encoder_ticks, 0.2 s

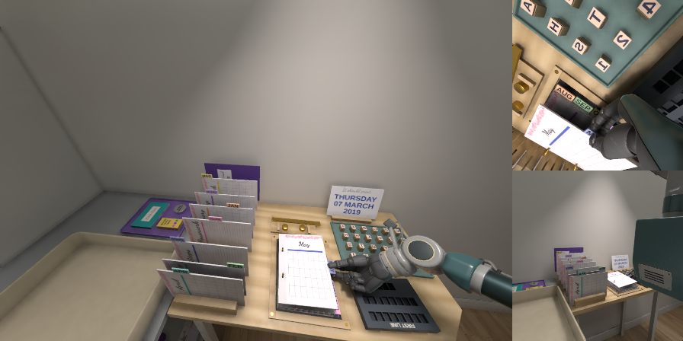R joints 60 88 -84 111 124 -49 99, 412 -230 60, 16 97 -19, 1 -19 -98, 0, tips 14 42 124, 23 54 125, 5 54 125, -10 43 56, -22 42 51. Torso joints 619. Base. Camera 141 -5 581, 84 0 -55, 0 -100 0
2732,3044,1087,3316,3460,1488,3176,0,14,42,124,23,54,125,5,54,125,-10,43,56,-22,42,51,619,0,0,2048

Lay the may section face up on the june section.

2751,3038,1099,3358,3308,1466,3333,0,16,64,114,22,44,120,5,44,120,-10,43,56,-22,42,51,619,0,0,2048
